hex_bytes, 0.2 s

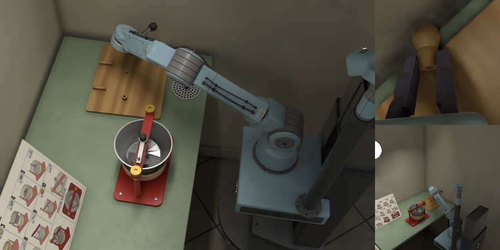R -112 1430 1297, 25 79 56, 78 18 -61, 19. Base. Camera 1473, 4 84 55, 100 -4 0

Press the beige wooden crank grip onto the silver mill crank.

82B821715800800800FFF800800800
